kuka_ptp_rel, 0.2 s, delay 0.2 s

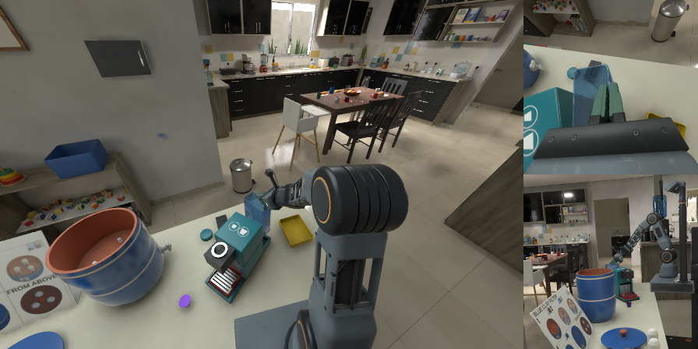R joints 9 14 127 -80 -34 -130, 531 35 250, 67 46 -58, 56 -83 -1, 3. Torso joints 470. Base. Camera 25 148 780, 77 -17 -62, -22 -98 0

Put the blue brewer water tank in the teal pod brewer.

PTP_REL {A1 -0.44, A2 0.95, A3 0.84, A4 0.35, A5 -1.37, A6 -2.92}
GRIP(0.0)
